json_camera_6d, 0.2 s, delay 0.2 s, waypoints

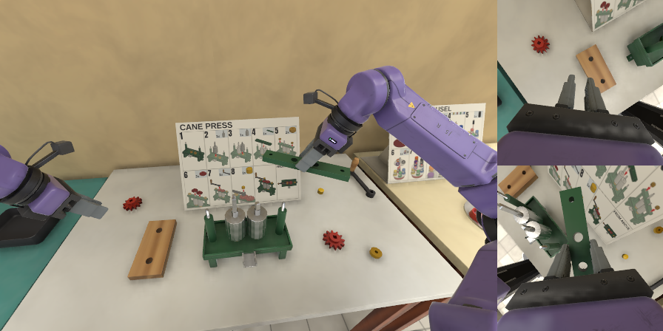R 145 -12 503, -42 61 68, 38 -56 74, 38. L -359 102 456, 26 48 84, 83 33 -45, 22. Base. Camera 539, 0 -80 -60
{"right": {"position": [0.145, -0.012, 0.503], "rotation": [-0.822, -0.569, -0.001, 0.384, -0.556, 0.737], "gripper": 0.038}, "left": {"position": [-0.359, 0.102, 0.456], "rotation": [0.498, -0.809, 0.312, 0.827, 0.334, -0.452], "gripper": 0.022}, "base": [0.000, 0.000, 0.000]}

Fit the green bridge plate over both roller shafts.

{"right": {"position": [0.041, 0.008, 0.436], "rotation": [-0.889, -0.386, -0.246, 0.041, -0.602, 0.797], "gripper": 0.028}, "left": {"position": [-0.359, 0.103, 0.455], "rotation": [0.497, -0.810, 0.310, 0.827, 0.335, -0.451], "gripper": 0.022}, "base": [0.000, 0.000, 0.000]}
